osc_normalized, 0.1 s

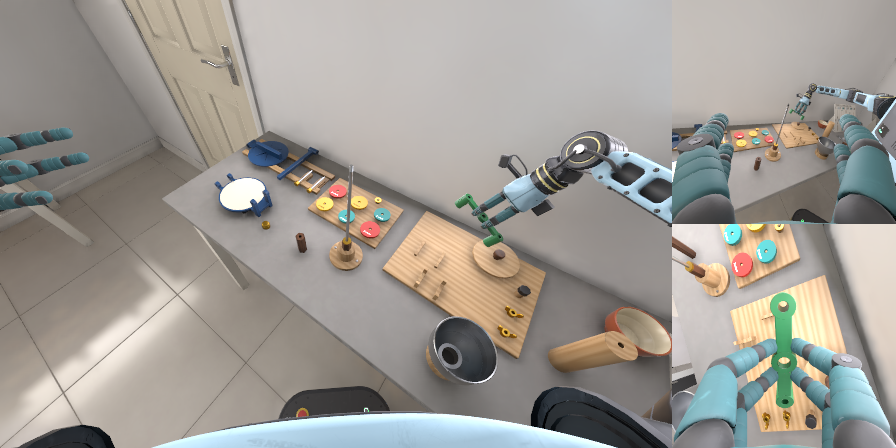R 489 -391 967, 14 37 -92, 52 -82 -25, 10, tips 18 -13 130, 19 13 130, -19 13 131, -19 -13 131. L 411 346 1231, 34 -94 -7, -90 -34 26, 112, tips 19 66 131, 19 -66 131, -19 -66 131, -19 66 131. Base. Camera 127 -6 1441, 61 -4 -79, -7 -100 0

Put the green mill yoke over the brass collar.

[-0.081, -0.018, 0.110, 0.127, 0.008, -0.065, 1.00, 0.000, 0.000, 0.000, 0.000, 0.000, 0.000, 0.000, 0.000, 0.000, 0.000, 0.000, 0.000, 0.000, 0.000, 0.000, 0.000, 0.000, 0.000, -1.00, 0.000, 0.000, 0.000, 0.000, 0.000, 0.000, 0.000, 0.000, 0.000, 0.000, 0.000, 0.000, 0.000, 0.000, 0.000]
